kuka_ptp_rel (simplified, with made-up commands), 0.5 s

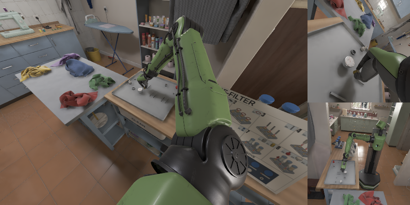R joints -57 133 84 -3 118, 572 -481 45, 3 -25 -97, 99 14 0, 3, tips 15 33 124, 16 57 125, 6 44 66, -10 41 58. Torso joints 630. Base. Head -49 48. Camera 102 -59 563, 44 -50 -75, -75 -66 0

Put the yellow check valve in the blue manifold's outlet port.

PTP_REL {A1 6.05, A2 -0.80, A3 -5.02, A4 20.15, A5 -3.49}
GRIP(0.0)
SET_middle({middle_x 0.1, middle_y 0.2, middle_z -3.0})
SET_ring({ring_x 0.0, ring_y 0.7, ring_z -0.9})
